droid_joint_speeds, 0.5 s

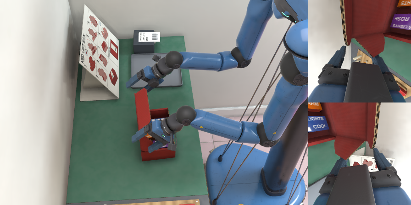R joints -14 3 108 -8 -63 -87, 600 -118 192, 75 5 -66, 65 17 74, 82. L joints -9 -1 113 -11 -65 -83, 579 176 192, 74 6 -67, -67 7 -74, 82. Torso joints 759. Base. Camera 549 1071 1529, -1 -64 -77, -100 5 -3

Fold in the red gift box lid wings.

[-0.23, -0.03, 0.02, -0.20, -0.04, 0.14, 0.18, -0.25, -0.02, 0.01, -0.21, -0.06, 0.14, 0.17, 0.000, 0.000, 0.000, 0.000]
